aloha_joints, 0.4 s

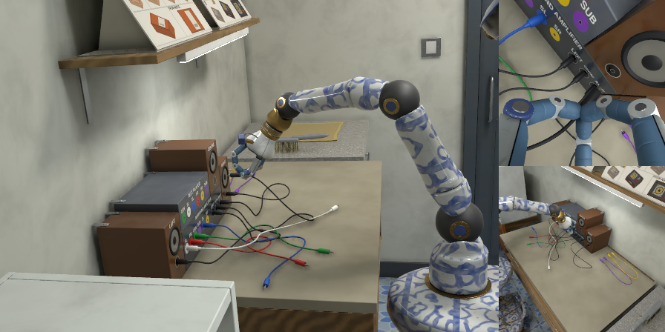R joints -3 19 -22 84 32 47 27, 661 -79 155, 60 12 -79, 45 -87 21, 1, tips 0 -9 132, 6 3 129, -7 6 133. Torso joints 381. Base. Camera 58 1396 687, 35 -89 -30, -94 -34 -8
[-0.053, 0.336, -0.383, 1.473, 0.566, 0.819, 0.474, 0.00, 0.000, -0.009, 0.132, 0.006, 0.003, 0.129, -0.007, 0.006, 0.133, 0.381, 0.000, 0.000, 0.000]

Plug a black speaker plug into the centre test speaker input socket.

[-0.083, 0.403, -0.395, 1.427, 0.550, 0.763, 0.566, 0.00, 0.000, -0.002, 0.127, 0.000, 0.000, 0.125, 0.004, -0.002, 0.124, 0.381, 0.000, 0.000, 0.000]
